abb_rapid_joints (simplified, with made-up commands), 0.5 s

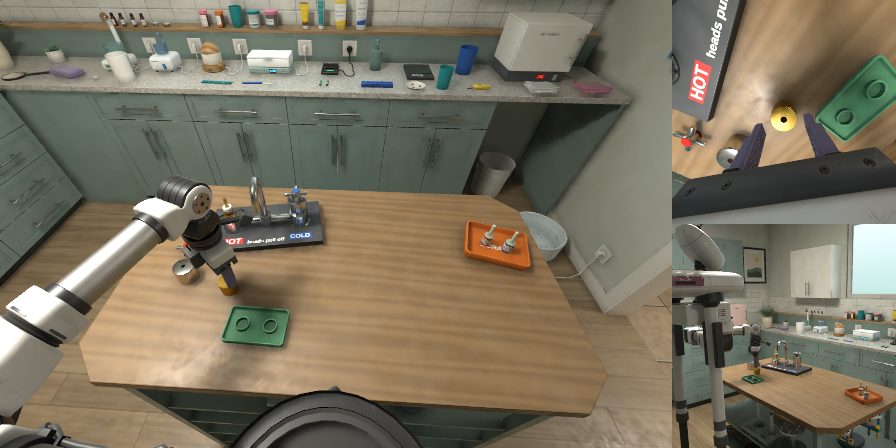R joints -85 87 89 113 93 91 -160, 646 213 914, 1 -1 -100, -75 -67 -1, 54. Torso joints 665. Base. Head -4 46. Camera 251 -6 1458, 70 -5 -72, -8 -100 0
MoveAbsJ [-84.5,87.0,89.3,113.0,92.6,91.0,-160.3], v10, fine, tool0;
g_MoveTo 54.0;
Set_torso [665.4];
Set_base [0.0,0.0,0.0];
Set_head [-4.5,45.7];

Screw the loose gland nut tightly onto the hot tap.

MoveAbsJ [-84.4,84.7,91.6,112.7,95.6,89.8,-160.1], v20, fine, tool0;
Set_torso [667.8];
